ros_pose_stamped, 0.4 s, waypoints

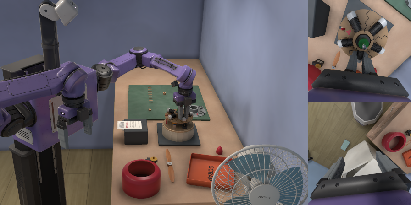R 375 -199 1137, 0 0 -100, 0 100 0, 94. L 393 456 933, -1 0 -100, 57 82 0, 19. Base. Camera 1163 -920 1803, -50 74 -45, 82 58 3
right_pose: {position: {x: 0.3746, y: -0.1993, z: 1.1374}, orientation: {x: -0.001, y: 1.000, z: 0.000, w: 0.001}}
right_gripper: {position: 0.0940}
left_pose: {position: {x: 0.3927, y: 0.4563, z: 0.9328}, orientation: {x: -0.300, y: -0.954, z: 0.002, w: 0.002}}
left_gripper: {position: 0.0190}
base: {forward: 0.0000, left: 0.0000, turn_left: 0.000}

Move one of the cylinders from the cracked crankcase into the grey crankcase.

right_pose: {position: {x: 0.3746, y: -0.1992, z: 1.1375}, orientation: {x: -0.001, y: 1.000, z: 0.000, w: 0.001}}
left_pose: {position: {x: 0.3883, y: 0.4715, z: 1.0054}, orientation: {x: -0.343, y: -0.939, z: 0.001, w: 0.002}}
left_gripper: {position: 0.0156}
base: {forward: -0.0003, left: 0.0000, turn_left: 0.000}
